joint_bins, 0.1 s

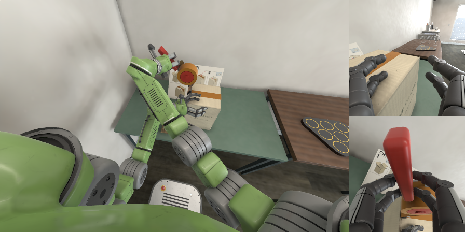R joints -49 30 62 27 -29 -96 133, 655 147 448, 89 -25 -37, 3 -80 60, 15, tips 18 -16 146, 18 15 145, -18 17 145, -18 -14 145. L joints -2 -23 60 66 102 -76 35, 556 -40 284, 42 -90 -4, -91 -42 -2, 77, tips 18 46 147, 18 -46 146, -18 -46 146, -18 47 147. Torso joints 668. Base. Head 12 55. Camera 101 17 784, 56 12 -82, 21 -98 0

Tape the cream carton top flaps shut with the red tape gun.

125 136 120 123 121 127 129 0 128 128 128 128 128 128 128 128 128 128 128 128 128 128 128 128 128 128 128 155 128 128 128 128 128 128 128 128 128 128 128 128 128 128 128 128 128 128
